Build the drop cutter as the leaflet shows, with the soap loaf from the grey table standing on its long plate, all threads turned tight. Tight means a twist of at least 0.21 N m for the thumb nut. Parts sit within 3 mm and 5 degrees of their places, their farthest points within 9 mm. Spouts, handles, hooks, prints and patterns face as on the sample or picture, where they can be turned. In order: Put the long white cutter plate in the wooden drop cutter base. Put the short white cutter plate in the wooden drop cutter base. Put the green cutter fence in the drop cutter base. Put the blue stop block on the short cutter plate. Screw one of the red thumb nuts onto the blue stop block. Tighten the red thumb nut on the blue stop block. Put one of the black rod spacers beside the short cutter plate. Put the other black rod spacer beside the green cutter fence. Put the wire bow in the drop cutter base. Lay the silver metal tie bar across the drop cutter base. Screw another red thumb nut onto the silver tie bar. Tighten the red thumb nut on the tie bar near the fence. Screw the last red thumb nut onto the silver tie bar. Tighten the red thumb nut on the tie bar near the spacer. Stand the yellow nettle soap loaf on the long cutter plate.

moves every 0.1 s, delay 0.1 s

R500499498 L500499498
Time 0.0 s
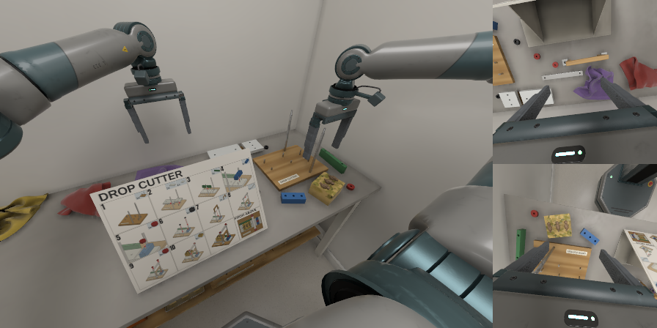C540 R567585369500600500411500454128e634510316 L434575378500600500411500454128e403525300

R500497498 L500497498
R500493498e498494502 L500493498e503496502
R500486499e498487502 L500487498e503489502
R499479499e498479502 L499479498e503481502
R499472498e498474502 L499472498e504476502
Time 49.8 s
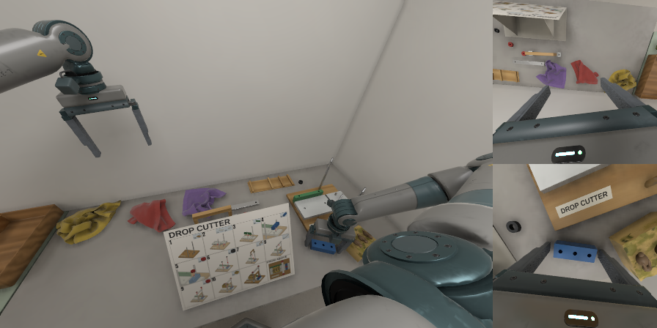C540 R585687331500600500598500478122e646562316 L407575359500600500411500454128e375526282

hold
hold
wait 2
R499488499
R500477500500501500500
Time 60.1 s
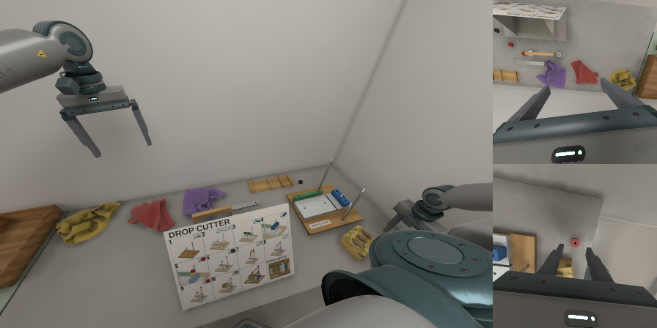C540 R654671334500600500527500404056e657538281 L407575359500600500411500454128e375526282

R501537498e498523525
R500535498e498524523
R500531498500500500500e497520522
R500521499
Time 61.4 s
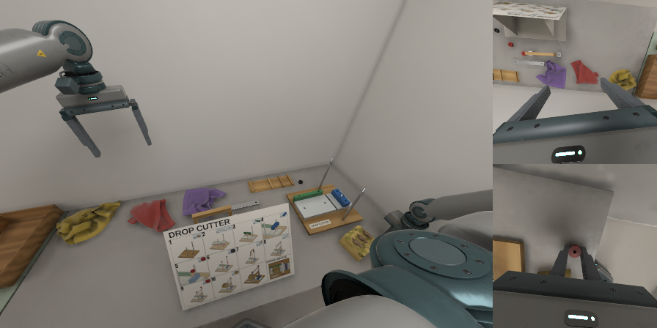C540 R655687333500600500527500404029e656546290 L407575359500600500411500454128e375526282

hold
R499488500
R498477501500499500500
R495464507500495500500
R491456514500490500500
R487448524500483500500
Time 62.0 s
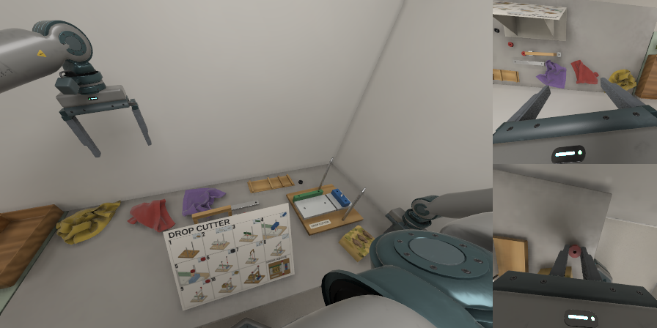C540 R654682334500600500528500404029e656543287 L407575359500600500411500454128e375526281

R483444532500478500500e501489487
R480442538500475500500e500493494
R478443541500474500500e500498499
R476447544500474500500
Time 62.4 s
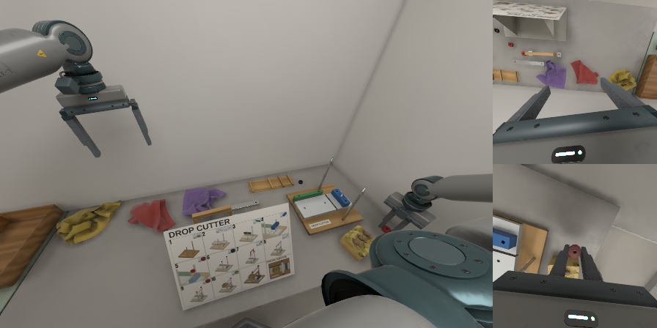C540 R649664345500600500550500413029e657538282 L407575359500600500411500454128e375526282

R475453547500473501500
R473463550500474501500
R472472554500474500500
R470486557501475500500
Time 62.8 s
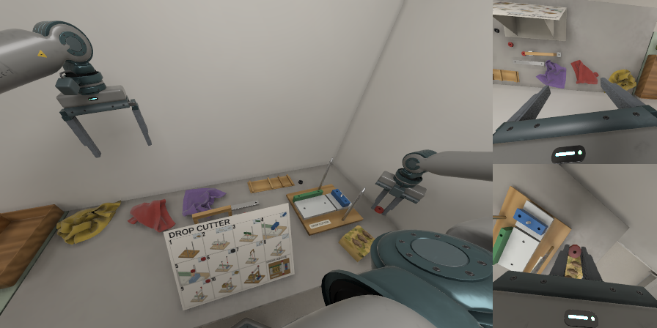C540 R642650360500600499572500431029e656541289 L407575359500600500411500454128e375526282

R469498559501474500500
R470512558501474500500
R471522555501474500500
R475530547501477500500
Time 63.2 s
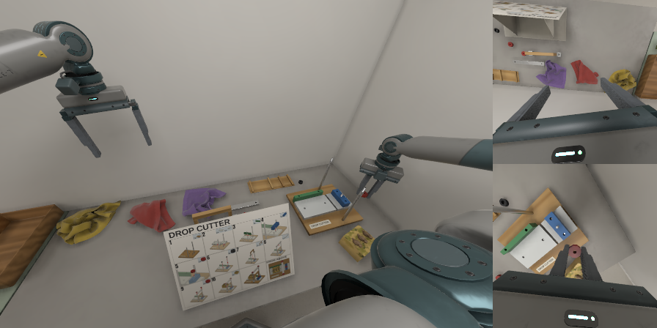C540 R633649376500600499587500450029e653547300 L407575359500600500411500454128e375526282

R480534537501480500500
R486533524501486500500
R492530512
R497521504501496499500
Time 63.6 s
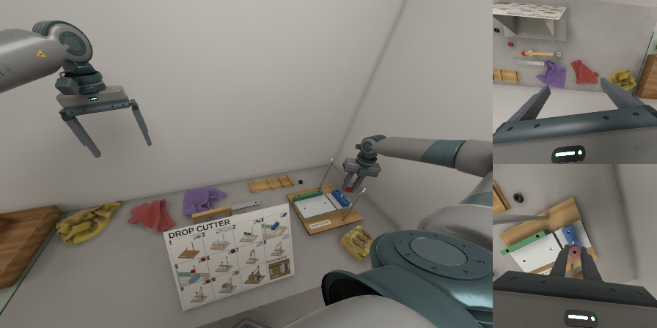C540 R627659389499600499596500471029e647556313 L407575359500600500411500454128e375526281

R499511500
hold
R499500499500500500500
hold
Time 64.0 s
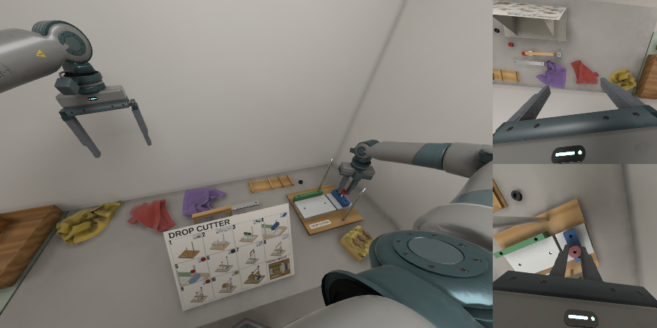C540 R626665390500600500597500475029e645558316 L407575359500600500411500454128e375526281

hold
hold
R500498498
hold
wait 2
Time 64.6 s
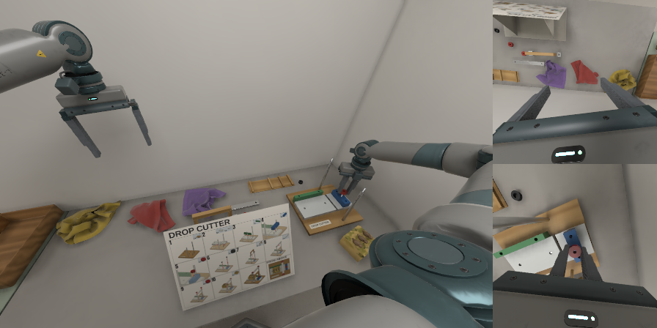C540 R626665390500600500597500475029e645558316 L407575359500600500411500454128e375526281

hold
R500499498
R501501498
R501503498
R500504498
R500505498
R499505498
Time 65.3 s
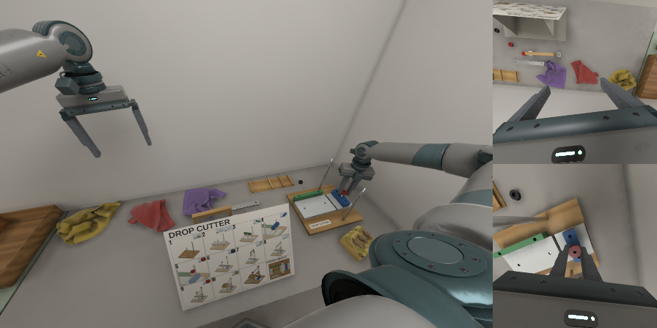C540 R626666390500600500597500475029e645558317 L407575359500600500411500454128e375526281

R500506499
R499506499
R500506499
R499505498
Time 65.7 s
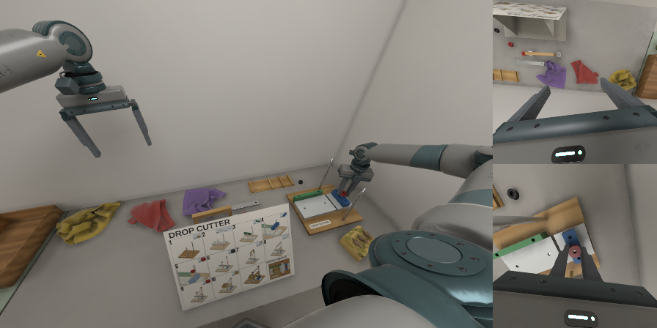C540 R626668390500600500597500475029e645559317 L407575359500600500411500454128e375526281

hold
hold
hold
R500499499
hold
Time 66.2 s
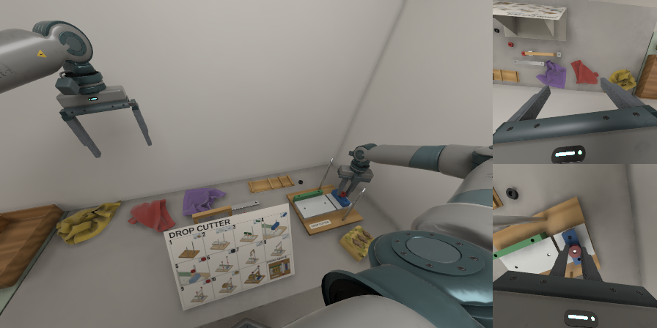C540 R626669390500600500597500475029e645559318 L407575359500600500411500454128e375526281

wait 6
R500499499500502500500
R500500498500512500500
R500502498500525500500
R500502498500543500500
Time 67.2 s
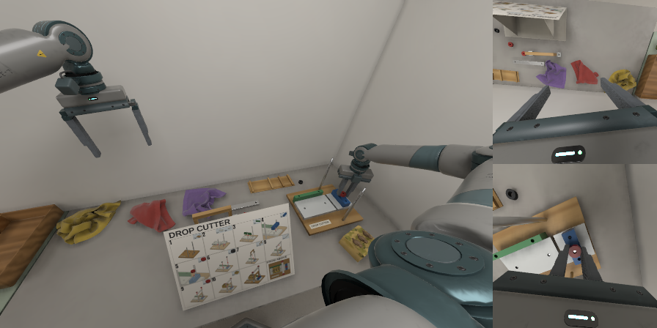C540 R626669390500600500596500472029e645559318 L407575359500600500411500454128e375526281

R500503498500558499500
R500503498500568500500
R500503498500573500500
R500503498500575500500
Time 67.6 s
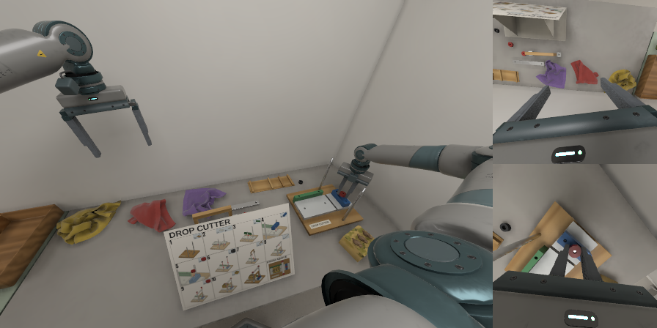C540 R627669390500600500569500428029e645559318 L407575359500600500411500454128e376526282

R500503498500575500500
R500503498500575500500
R500503497500575500500
R500503497500575500500
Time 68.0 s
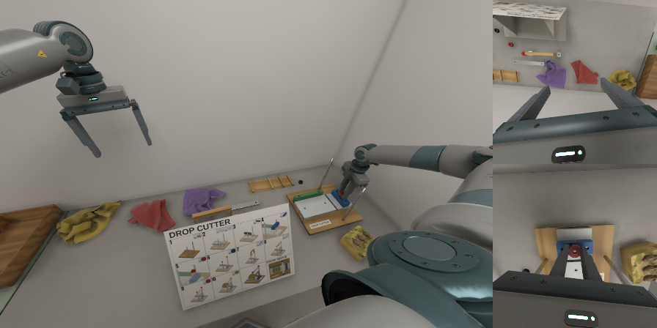C540 R627669390500600500497500400029e645559318 L407575359500600500411500454128e376526282

R500503498500576500500
R500503498500576500500
R499503498500576500500
R499503498500575500500
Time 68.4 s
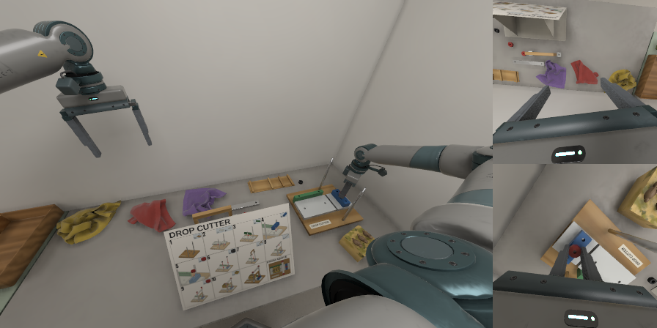C540 R627669390500600500420500441029e645559318 L407575359500600500411500454128e376526282

R499503498500575500500
R499503498500575500500
R499503498500576500500
R499503498500576500500
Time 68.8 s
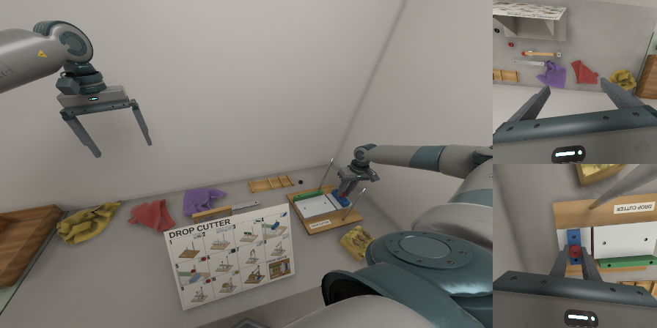C540 R626669390500600500400500506029e645559318 L407575359500600500411500454128e376526282

R499503498500575500500
R499503498500575500500
R499503498500575500500
R500503498500576500500
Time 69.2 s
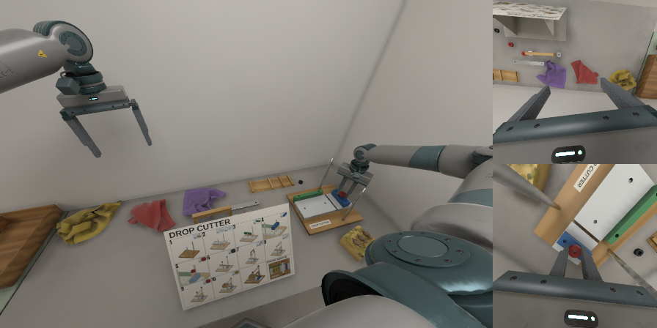C540 R626669390500600500443500582029e645559318 L407575359500600500411500454128e376526282

R500503499500576500500
R500503499500576500500
R500503499500575500500
R500503499500575500500
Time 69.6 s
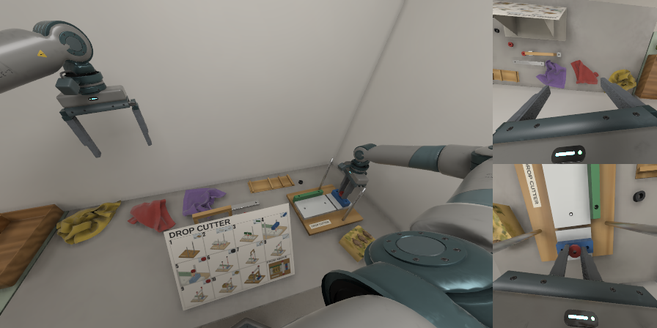C540 R626669390500600500510500599029e645559318 L407575359500600500411500454128e376526282

R500503499500572500500
R500502498500553500500
R500502498500532500500
hold
